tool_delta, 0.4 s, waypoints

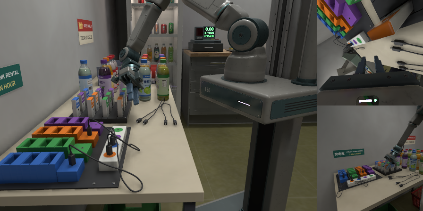R -96 251 869, 14 64 -76, 46 64 62, 25. Base. Camera 357, 0 30 95, 100 0 0

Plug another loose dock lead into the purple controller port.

R489532489509507550500 B500500500
